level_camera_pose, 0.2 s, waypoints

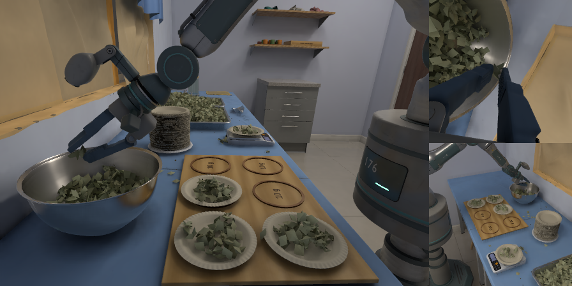R -259 172 439, -78 62 -11, -61 -79 -9, 16. Base. Camera 342, 1 33 94, 100 -3 0
R435543360422562489439421491016 B500500500

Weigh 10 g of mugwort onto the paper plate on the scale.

R435548361433574490427432489045
